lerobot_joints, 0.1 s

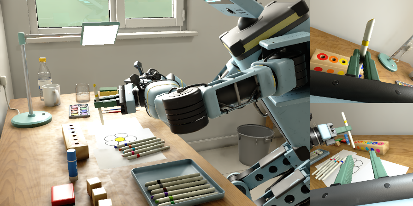R joints 61 18 -16 101 -93 54 -48, 600 -67 129, 41 91 -6, 91 -41 -1, 34. L joints 111 36 -94 115 -9 -89 -67, 647 170 154, 98 18 -11, 21 -94 28, 10. Torso joints 291. Base. Camera 363 1164 461, 9 -95 -29, -100 -9 -1
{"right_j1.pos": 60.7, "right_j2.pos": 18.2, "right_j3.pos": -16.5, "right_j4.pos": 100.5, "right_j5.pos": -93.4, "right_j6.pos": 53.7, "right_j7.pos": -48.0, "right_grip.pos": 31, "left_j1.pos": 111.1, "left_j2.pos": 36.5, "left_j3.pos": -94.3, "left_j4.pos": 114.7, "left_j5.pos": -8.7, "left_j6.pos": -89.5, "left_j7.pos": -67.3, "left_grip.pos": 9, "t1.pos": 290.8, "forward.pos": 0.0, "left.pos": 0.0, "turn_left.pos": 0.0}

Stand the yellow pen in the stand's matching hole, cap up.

{"right_j1.pos": 60.7, "right_j2.pos": 18.2, "right_j3.pos": -16.5, "right_j4.pos": 100.5, "right_j5.pos": -93.4, "right_j6.pos": 53.7, "right_j7.pos": -48.0, "right_grip.pos": 31, "left_j1.pos": 113.5, "left_j2.pos": 33.5, "left_j3.pos": -99.4, "left_j4.pos": 111.5, "left_j5.pos": -11.0, "left_j6.pos": -95.2, "left_j7.pos": -75.8, "left_grip.pos": 0, "t1.pos": 290.7, "forward.pos": 0.1, "left.pos": 0.0, "turn_left.pos": 0.0}
